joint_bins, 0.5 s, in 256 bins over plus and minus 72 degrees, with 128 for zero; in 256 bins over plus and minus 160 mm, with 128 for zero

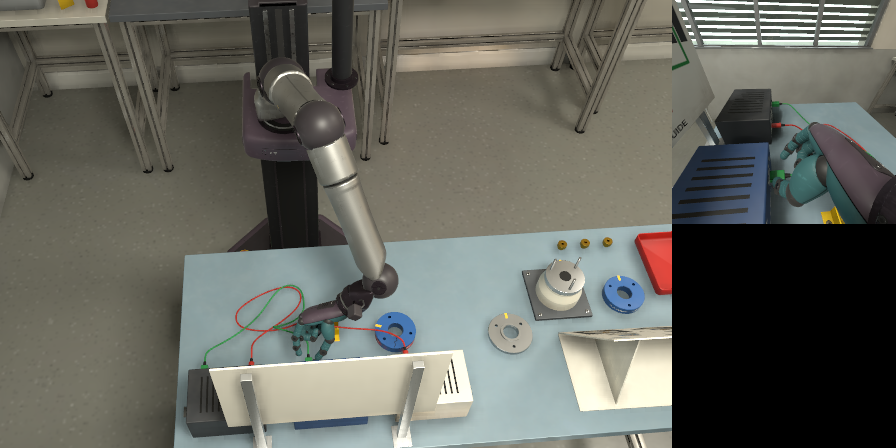R joints -13 63 11 78 111 -69 6, 646 30 80, 53 -23 -81, -35 -93 3, 15, tips 12 26 124, 15 69 125, 7 43 66, -10 41 59, -22 40 54. Torso joints 780. Base. Camera 1312 33 1471, -59 5 -81, 7 100 1

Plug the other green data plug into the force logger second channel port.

126 99 124 175 103 151 140 40 129 128 128 128 127 128 128 127 132 128 127 131 128 127 132 127 128 128 128
